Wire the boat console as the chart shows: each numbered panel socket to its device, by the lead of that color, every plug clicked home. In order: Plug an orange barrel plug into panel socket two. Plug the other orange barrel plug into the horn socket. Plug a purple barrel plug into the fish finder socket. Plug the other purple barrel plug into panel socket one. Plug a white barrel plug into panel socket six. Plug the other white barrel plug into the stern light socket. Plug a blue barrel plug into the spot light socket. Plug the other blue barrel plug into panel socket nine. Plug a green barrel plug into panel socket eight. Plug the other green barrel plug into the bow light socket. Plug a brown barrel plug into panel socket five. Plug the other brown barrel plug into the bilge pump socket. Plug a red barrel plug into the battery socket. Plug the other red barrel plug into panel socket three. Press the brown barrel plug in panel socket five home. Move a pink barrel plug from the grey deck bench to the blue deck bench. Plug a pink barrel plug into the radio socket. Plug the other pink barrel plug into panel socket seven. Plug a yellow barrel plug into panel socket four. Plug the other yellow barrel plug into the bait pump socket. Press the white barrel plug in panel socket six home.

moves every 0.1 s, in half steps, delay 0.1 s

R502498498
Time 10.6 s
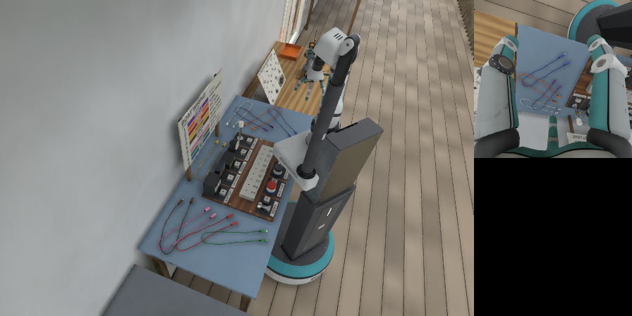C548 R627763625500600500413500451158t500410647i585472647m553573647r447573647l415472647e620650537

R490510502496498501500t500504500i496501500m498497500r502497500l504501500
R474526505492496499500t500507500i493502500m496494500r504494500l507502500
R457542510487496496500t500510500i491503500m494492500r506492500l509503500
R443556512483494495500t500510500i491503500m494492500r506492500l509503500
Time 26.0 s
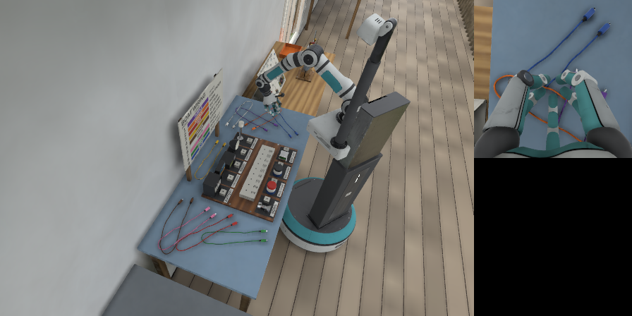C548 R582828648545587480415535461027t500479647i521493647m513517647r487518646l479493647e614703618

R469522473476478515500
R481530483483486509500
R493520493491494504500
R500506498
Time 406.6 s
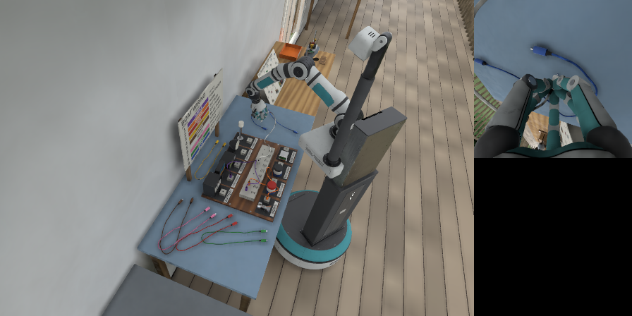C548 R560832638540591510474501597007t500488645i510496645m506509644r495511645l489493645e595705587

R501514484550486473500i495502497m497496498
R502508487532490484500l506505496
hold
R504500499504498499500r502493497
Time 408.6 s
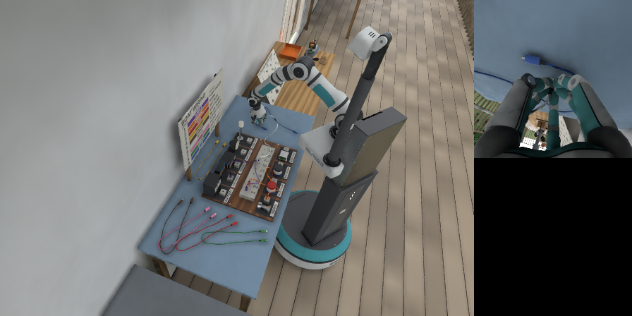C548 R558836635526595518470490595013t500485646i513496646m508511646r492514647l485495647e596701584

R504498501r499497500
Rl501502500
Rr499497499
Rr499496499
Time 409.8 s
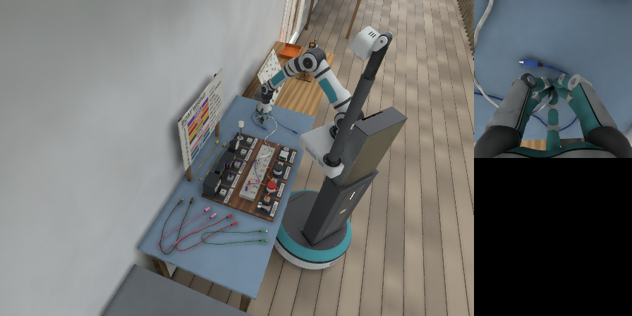C548 R559834636490599493472504596013t500485646i513495646m509512647r492511646l487495647e609693592

hold
Rl500503499
Rl499503499
Rr498498500
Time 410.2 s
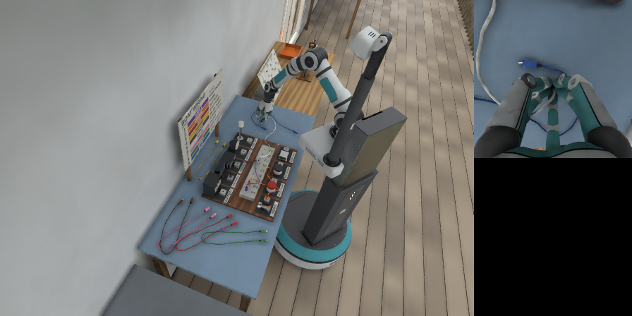C548 R559834636484598489471506596012t500485646i513495646m509512647r492511646l488496646e612693595

Rl499502500
R506500497502500498500t500503500i497501500m498497500r501498500l502501501
R508498499505500493500t500502500i497501499m498497499r501498499l501500500
R508500501506500489500t500504498i494502497m496495496r503495497l505501497
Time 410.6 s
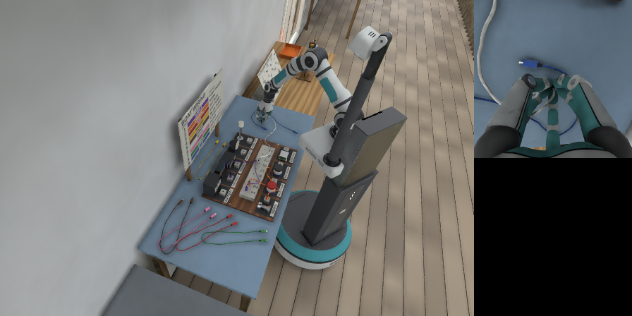C548 R560834636486599490471505596009t500487646i512496646m508510647r493510646l489496646e611693594

R509502502510500486500t500504498i494502497m496495496r504495497l505502497
R509502502510500488500
R509502502506500491500t500500501i502500501m500501502r499501502l498499502
R507502503503500495500t500499501i500501500m501501501r499501501l499499501
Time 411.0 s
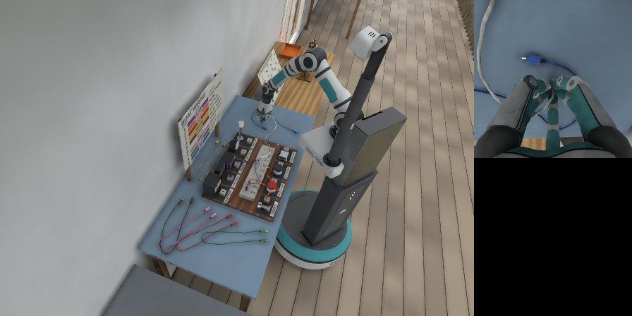C548 R561834637494600496472502596004t500489645i510497645m506508645r495508645l491497645e610693593

R504502501502500498500t500502499i496502498m498497498r502497498l503501498
R502502500t500504498i494502497r503496497l505502497
hold
R502500498
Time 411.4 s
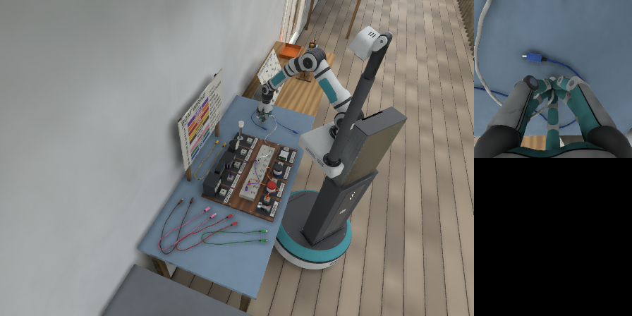C548 R561835637496600497472502596004t500489646i510497645m506508645r494508645l490497645e609693593

hold
Rt500503498i494502497m497495497r503495497l505501498
hold
R504498499
hold
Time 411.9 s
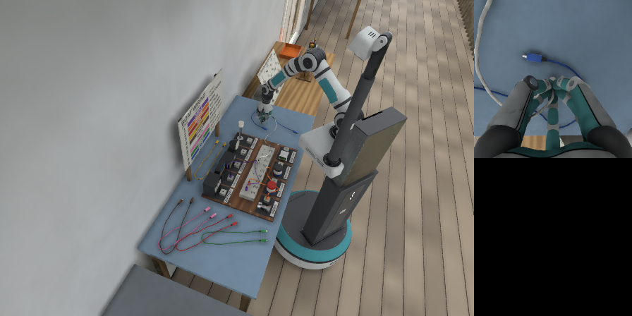C548 R561835637496600497472502596004t500490645i510497645m506508645r494508645l491497645e609693592

R502498500t500504498i493502496r504495497l505502497
R502496498t500505498i492502496m496495497r504494496l507502496
Rt500505497i491503495m495494496r505493495l508503495
Rt500506497i490503494m495492495r506492495l509503495
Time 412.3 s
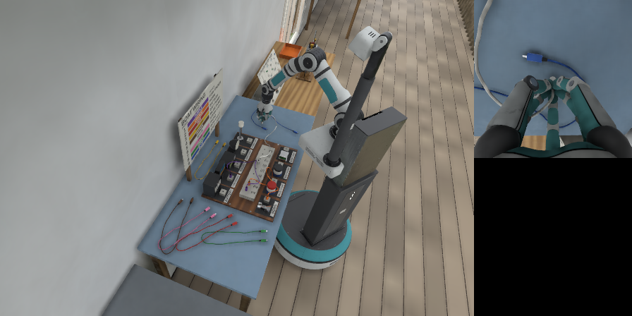C548 R561835637496600497472502596003t500490645i510497645m506508645r495507645l491497645e609693592

Rt500507496i489503493m494491494r507491494l510503494
Rt500508495i488504492m493491493r507490492l511504493
Rt500509495i486504492m493490492r508489492l512504492
Ri486505491m492489491r508489491l513504491
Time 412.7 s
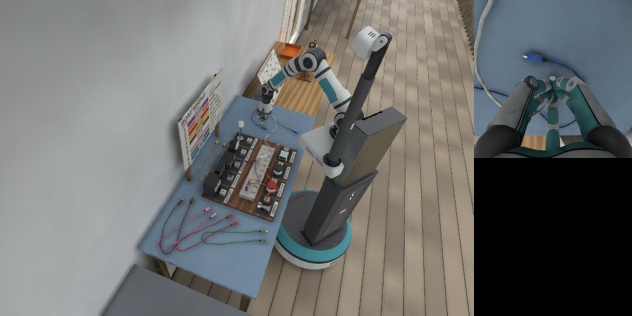C548 R561835637496600497472502596002t500490645i509497645m505507645r495507645l492497645e609693592

Rt500510494i485505490m491488491r509488490l514505491
R502494500t500511493i484505489m491487490r510487489l515505490
R502490500t500512493i483505488m490486489r510486488l516505489
R502482500t500512492i482506487m490485488r511485487l517506488
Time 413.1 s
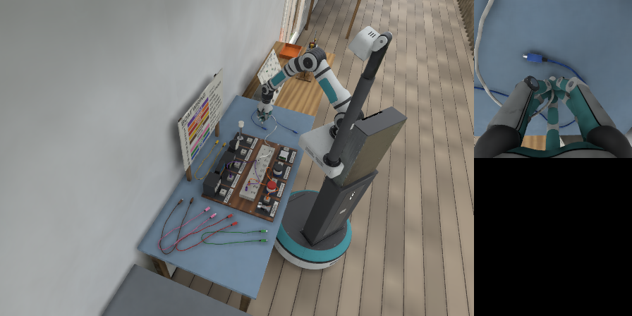C548 R561834637496600497472502596001t500491645i509497645m505507645r495507645l492497645e609693592

R502472500t500513492i481506486m489484487r512484486l518506487
R504474499t500514491i479506485m488483486r512483485l519506486
Ri478507484m488483485r513482484l520507485
Rt500515490i478507483m487482484l521507484
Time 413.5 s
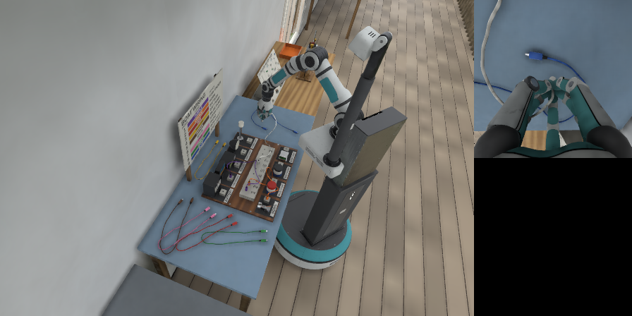C548 R561830637496600497472502596001t500491645i509497645m505507645r495506645l492497645e611690591

Rt500516489i477507482m487481483r514481482l522507483
Rt500517489i476508481m486480482r515480481l523508482
R502482498502500502500t500517488i475508480m485479481r515479480l524508481
R502456498505498503500t500518487i474508479m485478480r516478479l525508480
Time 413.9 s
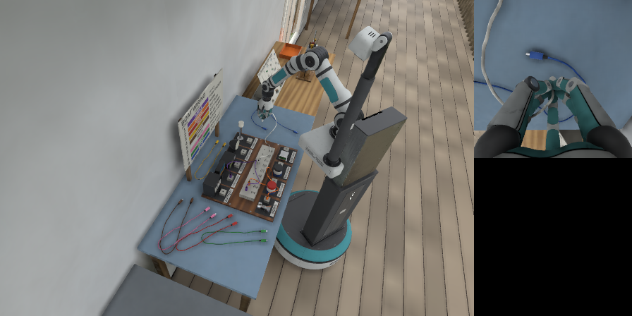C548 R561829637496600497472502596001t500491645i509498645m505507645r495507645l492497645e611690591

R499432492507492507500t500519487i473508478m484478479r516478478l526508479
R497416482512486508500t500519486i472509477m484477477r517477477l527509477
R487410462514476508500t500520485i471509475m483476476r518476475l528509476
R474414436513464506500
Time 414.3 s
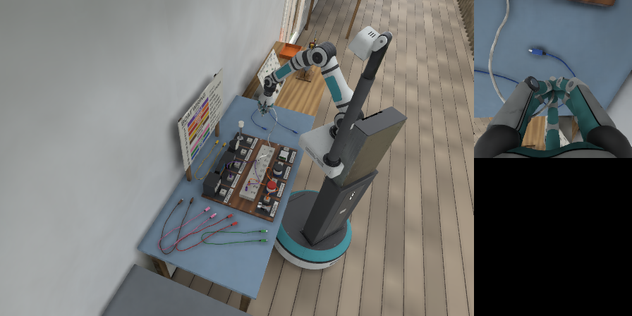C548 R560814635490599504464493593001t500491645i509498645m505507645r495507645l492497645e616681583

R464436415513456504500t500521484i470509473m482475474r519475473l530509474
R460464404513452502500t500522484i469510472m482474473r519474472l530510473
R457484400510452498500t500522483i468510471m481473472r520473471l531510472
R455496398508450499500t500523482i467510470m481473471r520473470l532510471
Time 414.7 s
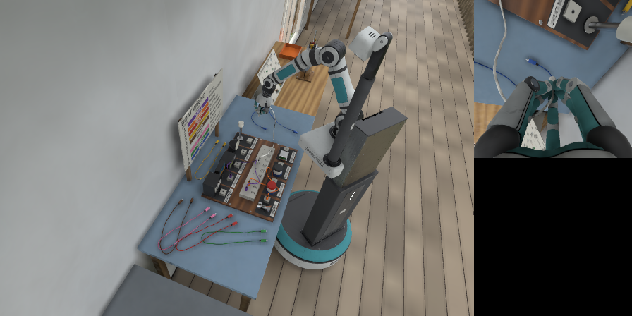C548 R552802615486599510436483575001t500492645i509498645m504507645r495506645l492497645e621670569

R457508400506452499500i466510469m481472470r521472469l533510470
R460520404506454497500t500524481i466511467m480471468r521471467l533511468
R467534421503462495500t500525480i465511466m480471467r521471466l534511467
R477550443499472492500i464511465m479470466r522470465l535511466
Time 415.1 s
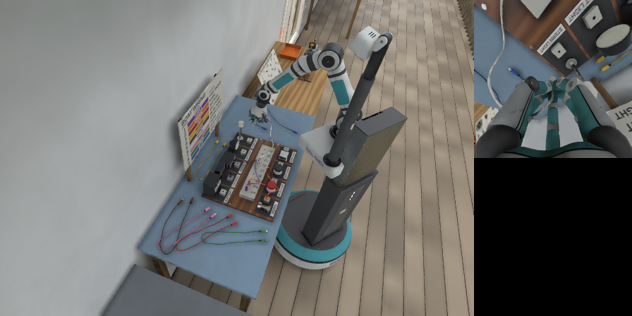C548 R541807592485598510412483544001t500492644i508498645m504507645r495506645l492497645e615671559

R486556468497484492500t500526479i464511464m479470465r522470464l536511465
R495552485497492494500t500527478i463511462m479469463r523469462l536511463
R501532494497498496500t500527477m478468462r523469461l537512462
R504512499i462511461
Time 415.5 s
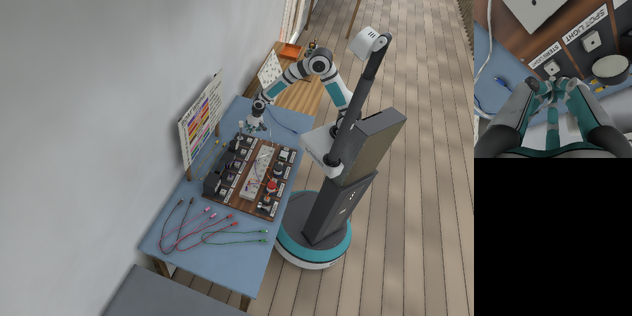C548 R539818588490599507408488537000t500492644i508498645m504507645r495506645l492497645e606677561

hold
hold
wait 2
R500504500
R500512500
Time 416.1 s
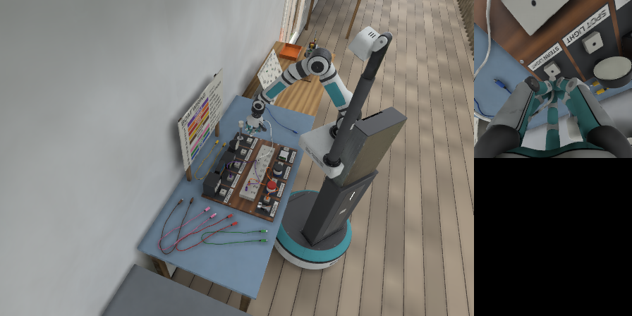C548 R539818588490599506408488537000t500492644i508498645m504508645r495506645l492497645e606677561

R500516500
R500516502
R500514502
R500514502
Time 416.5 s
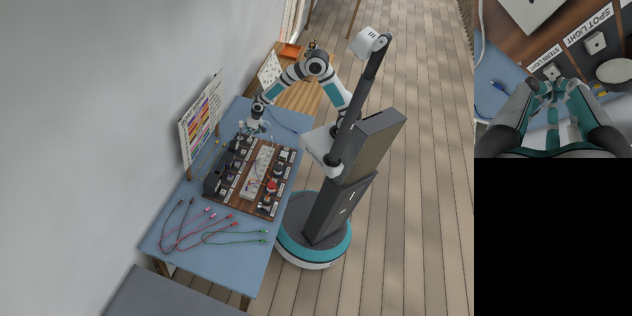C548 R539822588490599506408488537000t500492644i508498645m504508645r495506645l492497645e604679562

R500512502
R500508502
R502506502
R502506500
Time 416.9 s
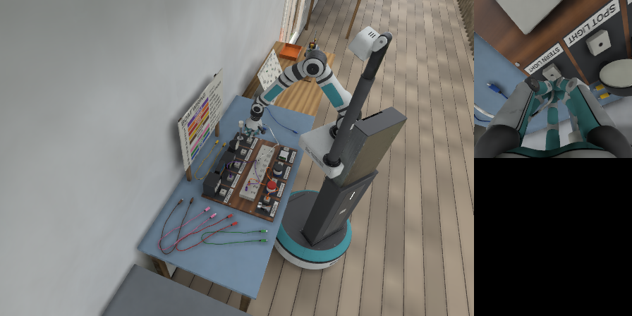C548 R538825589490599506408488537000t500492644i508498645m504508645r495506645l492497645e602681563

R502506500
R502506500
R500506502
R497506507
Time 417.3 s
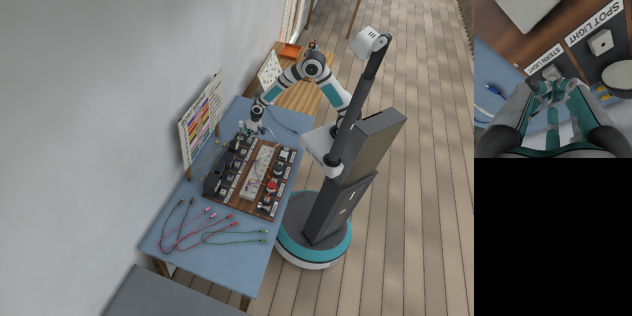C548 R538826589490599507408488537000t500492644i508498645m504508645r495506645l492497645e601682563

R497512507
R499518504
R500520502
R500520502
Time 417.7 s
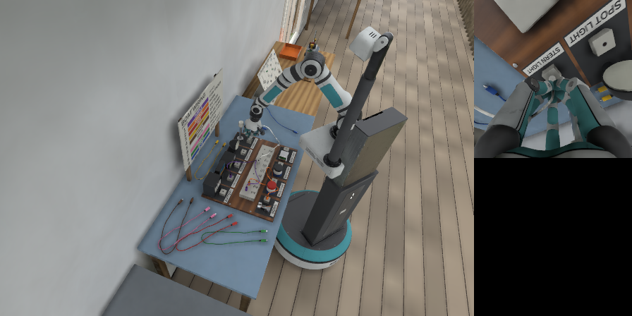C548 R538828589490599506408489537000t500492644i508498645m504507645r495506645l492497645e599684564

hold
hold
R500502502
R500492502
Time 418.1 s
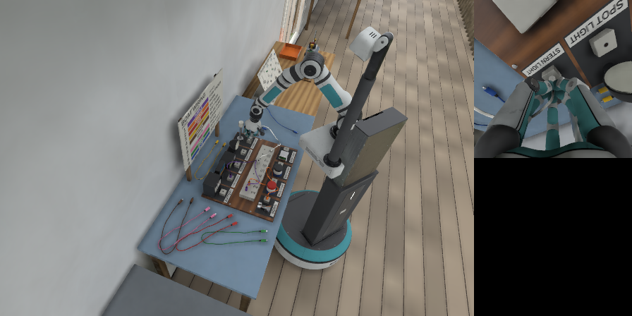C548 R538828589490599506408489537000t500492644i508498645m504507645r495506645l492497645e599684564

R500490502
hold
hold
R500500502
R500508500
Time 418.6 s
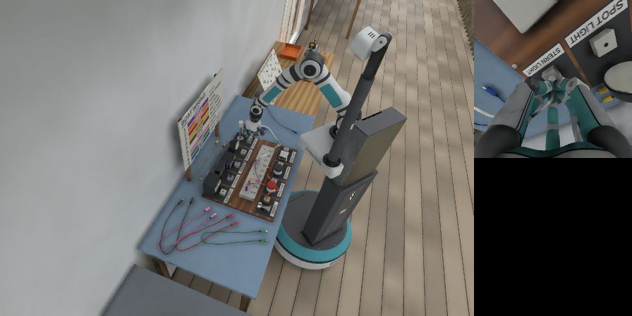C548 R538828589491599506408489537000t500492644i508498645m504507645r495506645l492497645e600684564

hold
Rt500526478
R500504500t500518486i471509474m484476475r518476474l528509474
R502502500t500501497i493502493m497494493r505494493l507502493
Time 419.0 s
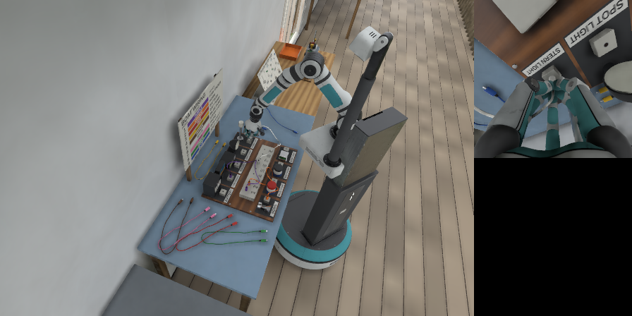C548 R538828589490599506408489537000t500492644i508498645m504507645r495506645l492497645e599684564

R502498500t500488502i510496501m507508501r494509501l490497501
R502496500t500486503i513495502m509511502r492512502l487496502
R502492500t500486503i514495503m510512503r492513503l486496503
R502490500t500495501i507498502m505506502r496506502l493498502
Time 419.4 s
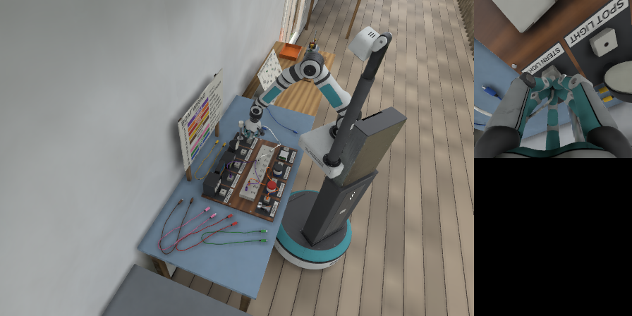C548 R537828589490599506408488537021t500480646i517494646m510515645r489515646l483494646e600683564

R502490500i501500501m501501501l498499501
R502488500t500502500i499500500r500499500l501500500
R504480499
R504472499
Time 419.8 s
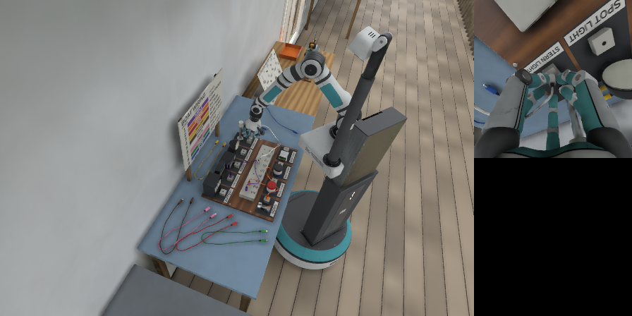C548 R537827589490599506408488537029t500477647i521493647m513518647r487518647l479493647e601683563

R502462500
R502452500
R502436500
R504424499l500501500
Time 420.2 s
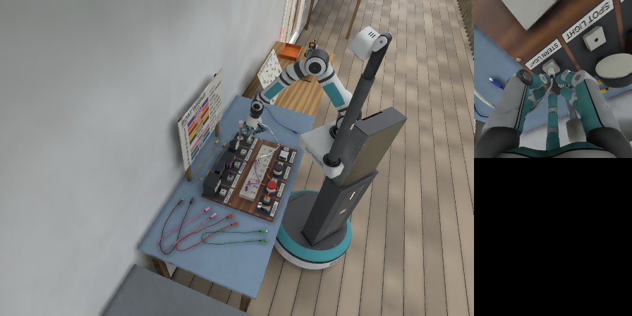C548 R537819589490599507408488537028t500478647i521493647m513518647r487518647l480493647e605678562

R504418499
R502416500
R500416498
R502424498
